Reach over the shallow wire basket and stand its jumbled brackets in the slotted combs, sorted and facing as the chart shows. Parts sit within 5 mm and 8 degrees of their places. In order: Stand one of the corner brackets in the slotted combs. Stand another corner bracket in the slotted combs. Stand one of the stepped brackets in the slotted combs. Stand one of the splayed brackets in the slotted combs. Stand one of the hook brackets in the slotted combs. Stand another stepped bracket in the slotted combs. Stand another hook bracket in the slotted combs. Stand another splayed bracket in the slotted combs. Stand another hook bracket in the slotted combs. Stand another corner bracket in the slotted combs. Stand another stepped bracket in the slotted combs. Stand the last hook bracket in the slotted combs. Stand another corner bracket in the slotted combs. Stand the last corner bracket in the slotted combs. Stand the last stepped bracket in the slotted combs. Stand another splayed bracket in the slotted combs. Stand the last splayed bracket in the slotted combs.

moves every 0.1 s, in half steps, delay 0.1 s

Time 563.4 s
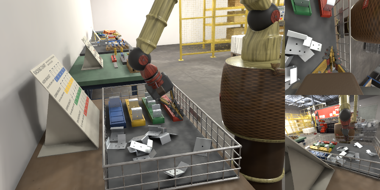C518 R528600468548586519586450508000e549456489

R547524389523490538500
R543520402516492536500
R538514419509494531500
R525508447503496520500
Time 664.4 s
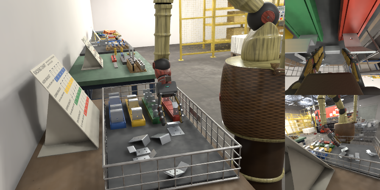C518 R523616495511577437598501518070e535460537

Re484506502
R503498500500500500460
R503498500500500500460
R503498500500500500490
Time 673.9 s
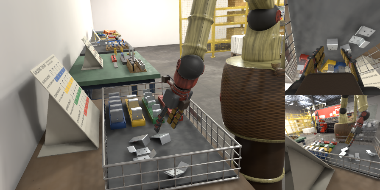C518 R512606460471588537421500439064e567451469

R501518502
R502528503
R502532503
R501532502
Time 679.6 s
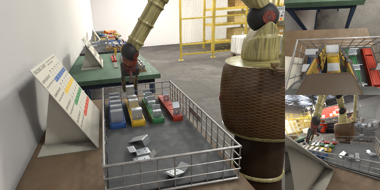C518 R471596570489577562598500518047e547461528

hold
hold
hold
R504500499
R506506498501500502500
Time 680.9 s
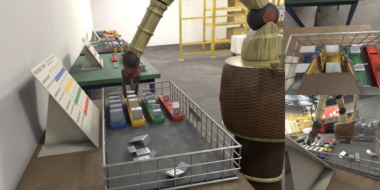C518 R472605570488577563598500518047e544468528

hold
R503496500498500501511
hold
hold
hold
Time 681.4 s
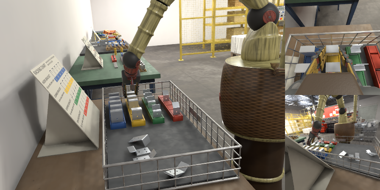C518 R472605570488577563598500518047e544468528

hold
hold
hold
hold
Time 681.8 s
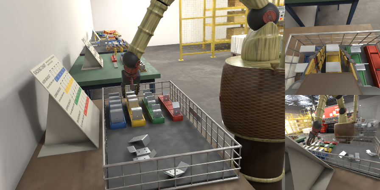C518 R472605570488577562598501518058e544467528

R503488500
R503476498500496497500
R503456488501488492500
R503442475502476486506
R503446452506458475500
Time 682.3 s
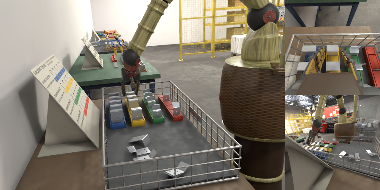C518 R472601568488577562597498522058e546464527

R506464434508442465500
R507480425510436461500
R504484425511434463500
R507488425511434463500
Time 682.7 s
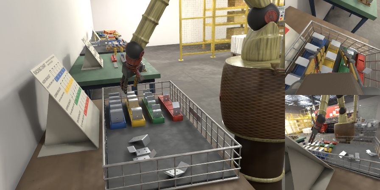C518 R473593555481577561579475556059e550456521

R510492426514436463500
R510496426514436463500
R510496423515434465500
R512496424517434464500
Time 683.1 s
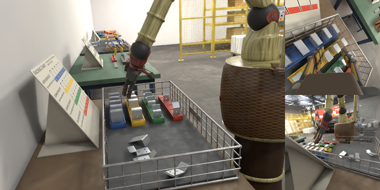C518 R474592539473577557534452581064e553452513

R514496425518434465500
R514498425518436465500
R516498426520436467500
R514496425521434468500
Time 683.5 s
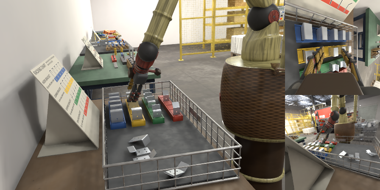C518 R477592522466577553479439576064e555449504

R517500425521434468500
R519502427524434469500
R519508427525434470500
R520514425525434470500
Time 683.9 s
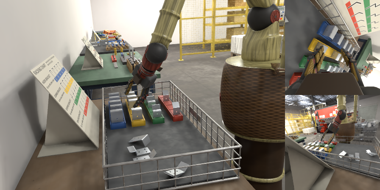C518 R480592506459578548434439543064e558448496

R520516425526434472500
R521518427526434472500
R523518426527434473500
R524518427529434475500
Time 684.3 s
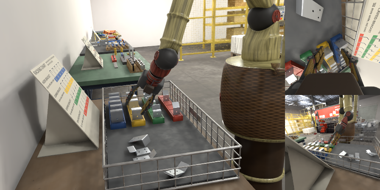C518 R484596490453578542413452493065e560449487

R525520429529434475500
R524518427528434478500
R525518429528434478500
R526516433528438480500
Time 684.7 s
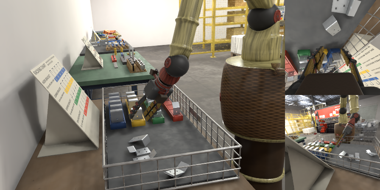C518 R489601474449578535422475443064e562452478

R525514442525444483500
R518510458518458488500
R511504476512474493500
R507500489505488496500
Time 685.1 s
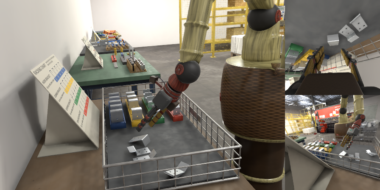C518 R494604461445579528450497413064e564454471

hold
hold
hold
R501508502
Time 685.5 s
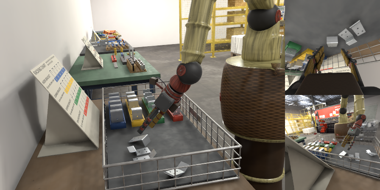C518 R495605460445579527455499411064e564454470

R501520502500502500500
R502530503
R501534502
R501532502
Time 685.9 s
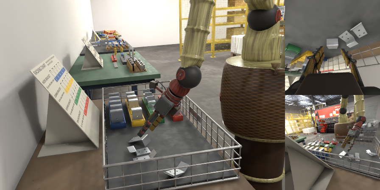C518 R494609460446579528454500411064e563457469

R502526503500500500460
R503516500500500500460
R503510500500500500460
hold
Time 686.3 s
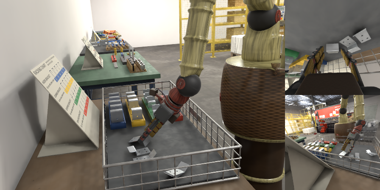C518 R494616460446579528454500411064e561463467

R502498503498500501460
R502496503498500501460
R502496503500500500490
R501498502500500500490
